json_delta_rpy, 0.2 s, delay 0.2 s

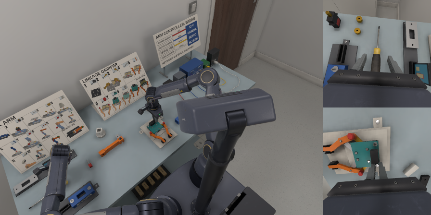R 496 -171 41, -1 0 -100, 100 0 -1, 10. L 528 473 57, 0 57 -82, 100 0 0, 62. Base. Camera -112 228 1007, 52 -39 -76, -66 -75 -6

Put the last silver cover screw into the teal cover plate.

{"right": {"position": {"x": 0.3, "y": 0.0, "z": 0.3}, "grip": 0.20}}
